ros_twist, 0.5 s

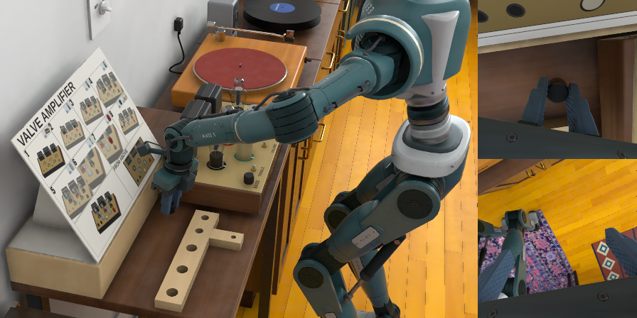R 244 -409 1072, 0 0 -100, 0 -100 0, 110. L 428 471 799, 17 -3 -99, -17 -99 0, 23. Base. Camera -240 1680 1848, 32 -77 -55, -91 -41 4

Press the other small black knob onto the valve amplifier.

right_twist: {linear: {x: 0.000, y: 0.000, z: 0.000}, angular: {x: 0.00, y: 0.00, z: 0.00}}
right_gripper: {position: 0.110}
left_twist: {linear: {x: -0.132, y: -0.096, z: 0.142}, angular: {x: -0.01, y: -0.01, z: -0.50}}
left_gripper: {position: 0.000}
cmd_vel: {linear: {x: 0.000, y: 0.000}, angular: {z: 0.000}}
